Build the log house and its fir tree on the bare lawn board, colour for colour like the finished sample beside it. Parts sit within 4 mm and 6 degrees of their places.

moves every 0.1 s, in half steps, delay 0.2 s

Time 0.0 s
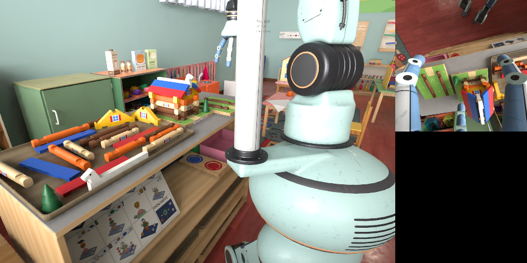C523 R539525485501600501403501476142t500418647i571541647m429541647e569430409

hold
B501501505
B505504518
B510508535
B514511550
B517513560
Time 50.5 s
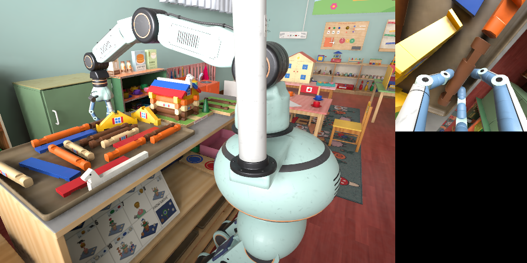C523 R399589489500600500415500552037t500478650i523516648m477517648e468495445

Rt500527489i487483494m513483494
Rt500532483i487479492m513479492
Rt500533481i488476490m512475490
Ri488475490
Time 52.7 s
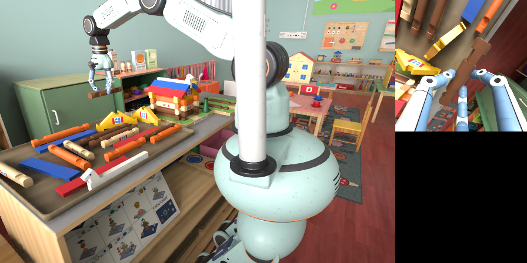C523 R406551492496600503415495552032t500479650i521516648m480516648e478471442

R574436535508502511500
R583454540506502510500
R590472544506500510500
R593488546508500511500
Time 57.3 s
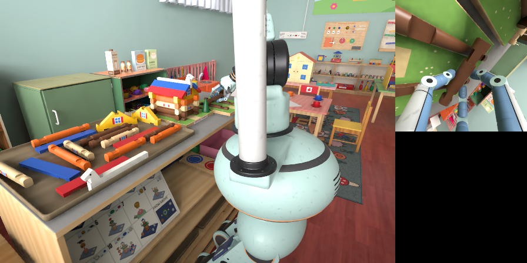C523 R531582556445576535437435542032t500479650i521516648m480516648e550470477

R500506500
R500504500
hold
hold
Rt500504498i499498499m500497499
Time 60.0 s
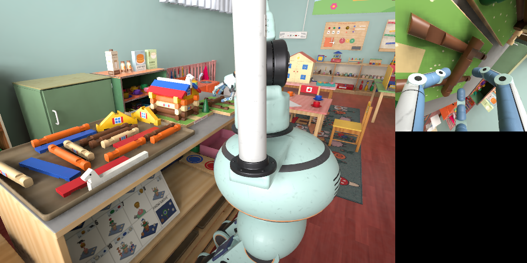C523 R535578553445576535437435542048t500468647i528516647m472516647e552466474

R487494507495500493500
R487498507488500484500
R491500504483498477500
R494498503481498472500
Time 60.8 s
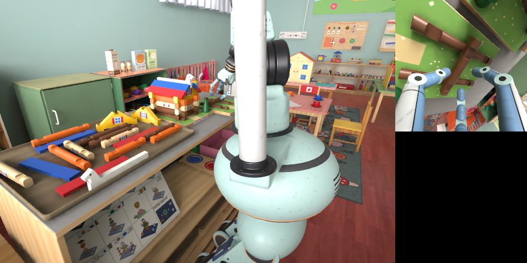C523 R532576555472594518421466551048t500468647i528516647m472516647e542465474

R494500503481500472500
R493500505482500470500
R493500505481500472500
R494506503486500479500
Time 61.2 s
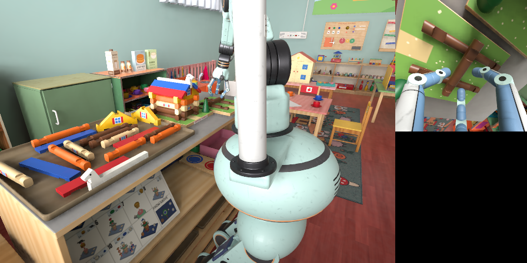C523 R531576556493600504417492554048t500468647i528516647m472516647e536470477

R495510504
R495508504499500497500
R496506503
R497504501
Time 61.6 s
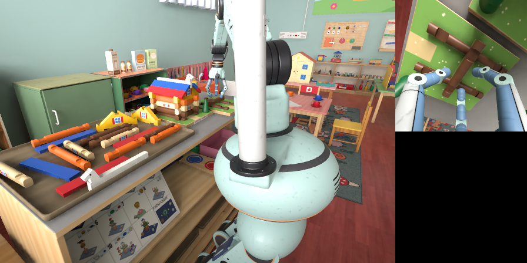C523 R531578557500600500416500555048t500468647i528516647m472516647e533475479

hold
hold
hold
R498512504t500497500i502501500m498501500
R495522504500502500500
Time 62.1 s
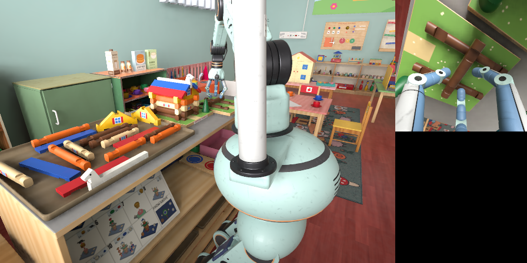C523 R530578557500600500416500555048t500468647i528516647m472516647e533476479

R496526503
R500524500
R501522498
R500516500
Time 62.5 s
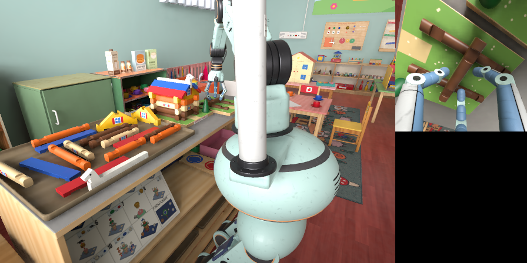C523 R530583557500600500417500555052t500466647i529517647m471517647e532479481

R500508500
hold
R500500500
hold
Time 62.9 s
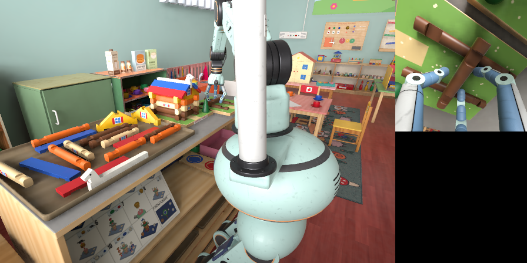C523 R530585557500600500417500555053t500465647i530517647m470517647e532480481

Rt500511500i492495500m508495500
Rt500514502i490494500m510494500
Rt500515502
Rt500517499
Rt500520496i497498499m503498499
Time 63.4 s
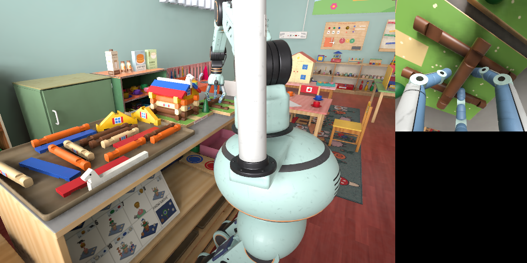C523 R530585557500600500417500555033t500477649i522513647m478513647e532480481

Rt500522494i496496498m504496498
Rt500524491i495492497m505492497
Rt500527487i494486496m506487496
Rt500530482i493480494m507481494
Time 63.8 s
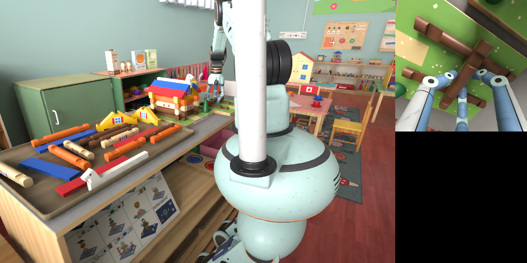C523 R530585557500600500417500556030t500485650i521518648m479518648e532480481

Rt500531479i492476492m508476492
hold
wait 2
R500490500t500508496i499490499m502490499
R497478501t500512493i498485498m502486498
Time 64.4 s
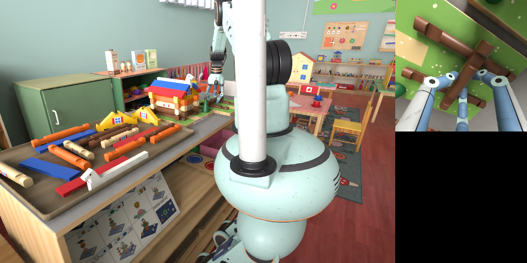C523 R530585557500600500417500555029t500485649i521517647m479517647e532480481

R489466508t500517490i497481497m503482497
R474460518t500524486i495479495m504479495
R451468532t500531481i494478493m505478493
R436482543500498500500t500532481i493478492m506478492
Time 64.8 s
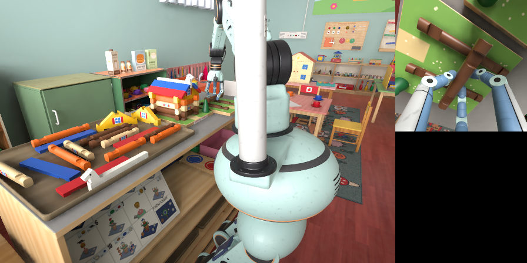C523 R527579559500600500417500556029t500481649i521513648m479513648e531479481

R444506536
R465526522
R483528511
R495520504
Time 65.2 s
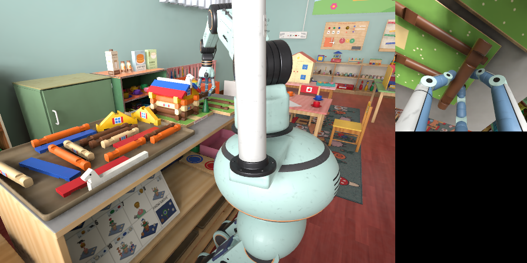C523 R515580567501600500416501555029t500481649i521513648m479513647e527490484

R502512501
R502508501
R500506500
hold
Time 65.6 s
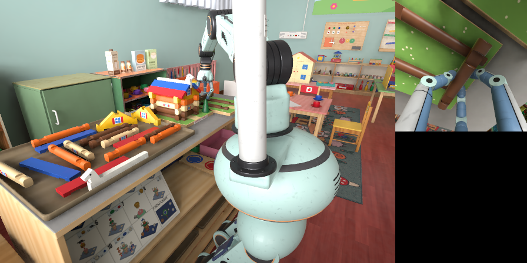C523 R515582567500600500416500555029t500481649i521513648m479513647e526492485

hold
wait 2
R499502502
R497506505497500501500
R497508505
